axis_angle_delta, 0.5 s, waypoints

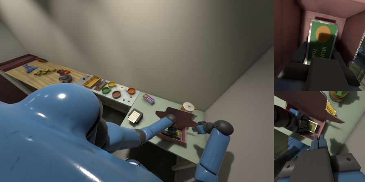R 567 -128 237, 21 27 -94, 77 -64 0, 7. L 544 -14 35, 8 -26 -96, -96 -30 0, 70. Base. Camera 94 49 919, 55 43 -72, 61 -79 0

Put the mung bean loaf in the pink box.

right position: 0.4 6.4 4.5; rotation: 0.74 -0.64 0.20 24.4; gripper: 0.9
left position: -0.4 0.3 4.6; rotation: 0.11 -0.57 0.81 0.3; gripper: 8.2
base: 0.0 0.0 0.0
